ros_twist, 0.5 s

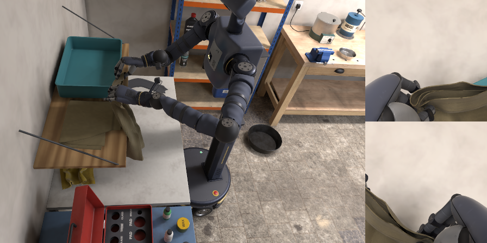R 596 25 1303, 64 24 -73, 76 -17 62, 0, tips 16 35 125, 22 50 126, 5 49 126, -12 47 122, -28 56 109. L 626 155 1302, 48 -49 -73, -77 17 -61, 0, tips 23 -55 118, 21 -71 125, 4 -44 124, -12 -55 122, -27 -87 110. Base. Camera 680 1120 2204, -26 -63 -73, -96 24 13

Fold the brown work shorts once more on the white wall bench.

right_twist: {linear: {x: 0.008, y: 0.000, z: -0.006}, angular: {x: -0.02, y: -0.01, z: 0.00}}
right_gripper: {position: 0.000}
right_thumb: {thumb_x: 0.000, thumb_y: 0.000, thumb_z: 0.000}
right_index: {index_x: 0.000, index_y: 0.000, index_z: 0.000}
right_middle: {middle_x: 0.000, middle_y: 0.000, middle_z: 0.000}
right_ring: {ring_x: 0.000, ring_y: 0.000, ring_z: 0.000}
right_little: {little_x: 0.001, little_y: -0.004, little_z: 0.000}
left_twist: {linear: {x: 0.006, y: 0.000, z: -0.006}, angular: {x: 0.00, y: -0.01, z: 0.00}}
left_gripper: {position: 0.000}
left_thumb: {thumb_x: 0.000, thumb_y: 0.000, thumb_z: 0.000}
left_index: {index_x: 0.000, index_y: 0.000, index_z: 0.000}
left_middle: {middle_x: 0.000, middle_y: 0.000, middle_z: 0.000}
left_ring: {ring_x: 0.000, ring_y: 0.000, ring_z: 0.000}
left_little: {little_x: 0.000, little_y: 0.000, little_z: 0.000}
cmd_vel: {linear: {x: 0.000, y: 0.000}, angular: {z: 0.000}}
